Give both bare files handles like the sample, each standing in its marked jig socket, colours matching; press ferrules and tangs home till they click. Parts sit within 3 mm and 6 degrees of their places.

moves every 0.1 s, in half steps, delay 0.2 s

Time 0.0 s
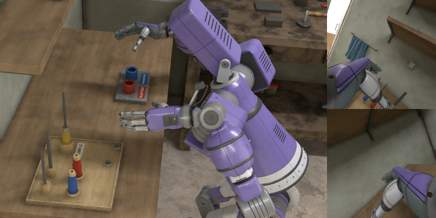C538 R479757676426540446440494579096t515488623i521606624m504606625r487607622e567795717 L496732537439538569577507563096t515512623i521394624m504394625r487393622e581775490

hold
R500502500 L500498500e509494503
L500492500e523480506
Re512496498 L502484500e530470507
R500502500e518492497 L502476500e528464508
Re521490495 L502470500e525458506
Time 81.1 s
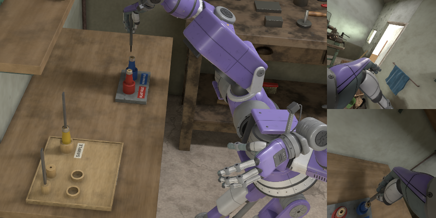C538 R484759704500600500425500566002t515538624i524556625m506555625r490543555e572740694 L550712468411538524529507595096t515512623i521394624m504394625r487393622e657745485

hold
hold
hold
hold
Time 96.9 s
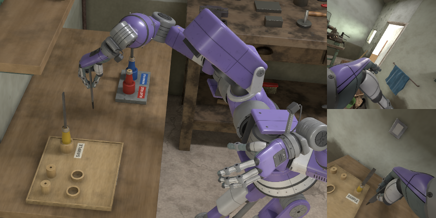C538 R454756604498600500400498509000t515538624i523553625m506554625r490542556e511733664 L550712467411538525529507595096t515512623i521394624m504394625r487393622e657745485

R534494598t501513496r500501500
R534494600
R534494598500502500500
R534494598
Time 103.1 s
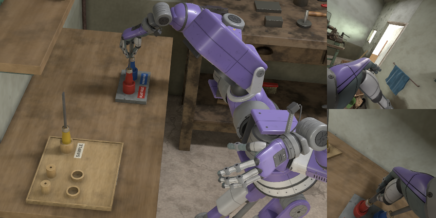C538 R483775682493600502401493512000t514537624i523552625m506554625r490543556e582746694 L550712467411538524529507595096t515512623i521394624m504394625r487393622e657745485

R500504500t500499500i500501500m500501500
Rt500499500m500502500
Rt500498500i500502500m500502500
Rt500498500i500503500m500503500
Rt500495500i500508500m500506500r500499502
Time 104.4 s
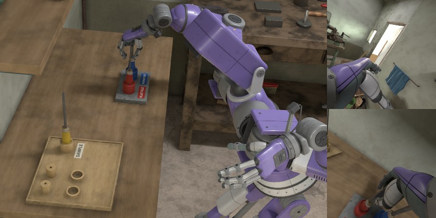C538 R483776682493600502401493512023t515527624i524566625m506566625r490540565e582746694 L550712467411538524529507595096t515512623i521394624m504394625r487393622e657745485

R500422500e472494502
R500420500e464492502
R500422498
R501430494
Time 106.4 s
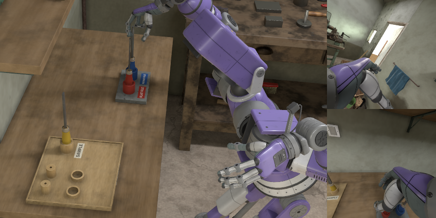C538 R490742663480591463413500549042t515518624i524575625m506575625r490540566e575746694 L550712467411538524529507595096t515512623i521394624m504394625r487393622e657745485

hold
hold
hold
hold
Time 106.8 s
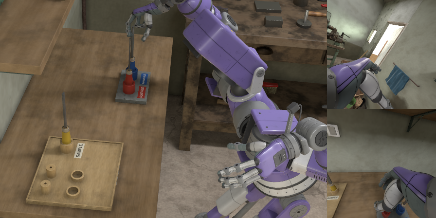C538 R490742663480591463413500549042t515518624i524575625m506575625r490540566e574746694 L550712467411538524529507595096t515512623i521394624m504394625r487393622e657745485

hold
hold
hold
hold
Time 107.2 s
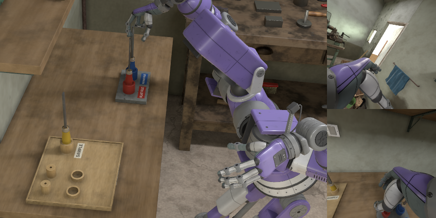C538 R490742663480591463413500549042t515518624i524575625m506575625r490540566e574746694 L550712467411538524529507595096t515512623i521394624m504394625r487393622e657745485

done
